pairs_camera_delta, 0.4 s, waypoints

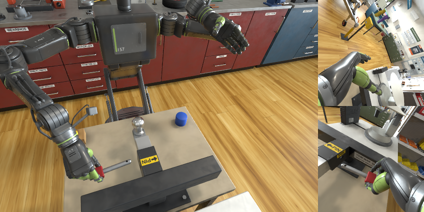R -196 214 573, 24 64 73, 42 62 -67, 19, tips 15 24 124, 15 72 125, 6 45 63, -10 43 56, -22 42 51. L 234 -219 575, -5 77 -63, -93 -28 -26, 96, tips 15 12 123, 21 -106 124, 4 -106 125, -13 -107 122, -28 -104 102. Base. Camera 1427, 5 -71 -70

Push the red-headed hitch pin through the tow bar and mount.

R: position x=+15 y=+10 z=-4 rotation rx=-0.7 ry=+3.9 rz=+3.0 grip=-15 thumb thumb_x=+5 thumb_y=+44 thumb_z=-20 index index_x=+8 index_y=-47 index_z=-23 middle middle_x=+0 middle_y=+0 middle_z=+0 ring ring_x=+0 ring_y=+0 ring_z=+0 little little_x=+0 little_y=+0 little_z=+0 | L: position x=+1 y=+0 z=+0 | base forward=+0 left=+0 turn_left=+0.0
